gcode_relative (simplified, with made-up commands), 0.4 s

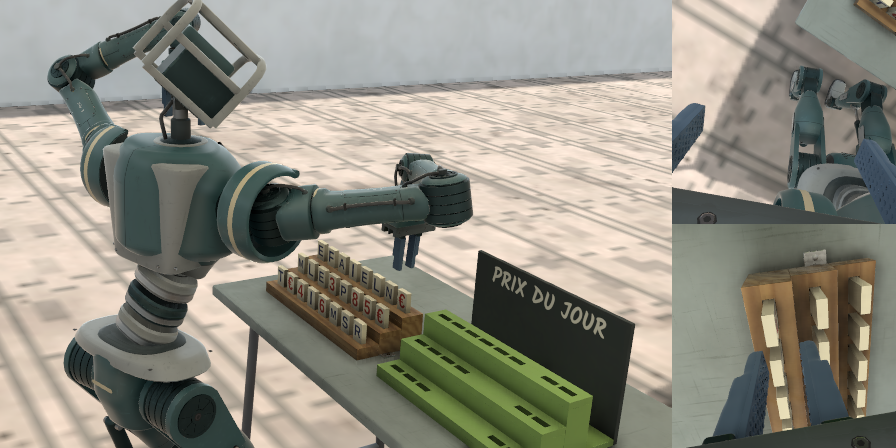R 413 -262 188, -1 7 -100, -98 21 2, 25. L 268 277 434, 1 0 -100, 0 -100 0, 110. Base. Camera -1053 -1325 846, 72 62 -31, 66 -75 4

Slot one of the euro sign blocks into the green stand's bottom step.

T1 G91 G1 X6.6 Y-3.5 Z-0.8 A-2.7 B-0.6 C-5.1 S24.5
